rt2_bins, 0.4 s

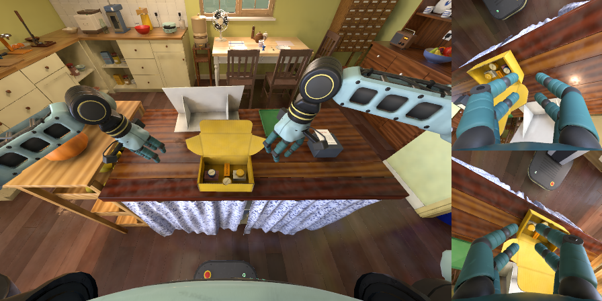R 423 -160 1193, 2 9 -100, -49 87 7, 25, tips 19 -21 131, 19 21 131, -19 21 131, -19 -21 131. L 448 239 1152, 17 -25 -95, 42 89 -16, 25, tips 19 21 131, 19 -21 131, -19 -21 131, -19 21 131. Base. Head 0 50. Camera 131 1 1547, 64 0 -77, 0 -100 0

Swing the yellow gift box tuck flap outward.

0 172 154 137 131 122 226 197 128 128 128 128 128 128 128 128 128 128 128 128 175 109 116 126 107 33 197 128 128 128 128 128 128 128 128 128 128 128 128 128 128 128 128 128
